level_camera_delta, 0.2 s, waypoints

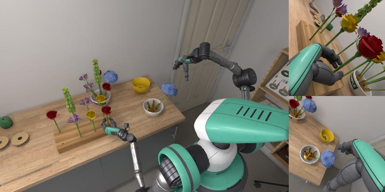R 240 605 834, 0 100 0, -47 0 88, 96, tips 15 -12 123, 21 106 124, 4 106 125, -13 107 122, -28 104 102. L -198 950 752, -35 11 93, 94 0 35, 13, tips 15 -33 124, 24 -61 125, 7 -61 126, -10 -40 65, -22 -39 59. Base. Camera 1091, 3 69 72, 100 -5 0

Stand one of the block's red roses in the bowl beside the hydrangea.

L501499497t500499500i500500500m500500500r500500501l500500500 B500500500
